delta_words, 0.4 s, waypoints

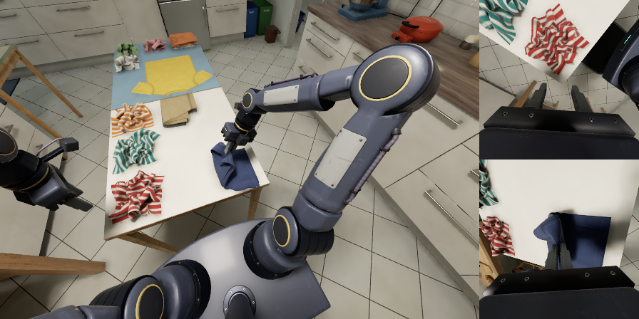R -41 538 393, -42 90 -15, 84 44 31, 5. L -415 440 163, 0 100 0, 76 0 -65, 49. Base. Head -23 57. Camera 1441, 0 84 55, 100 0 0

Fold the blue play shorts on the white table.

R right 1 down 2 tipleft 1 close 5 L right 0 B500500500
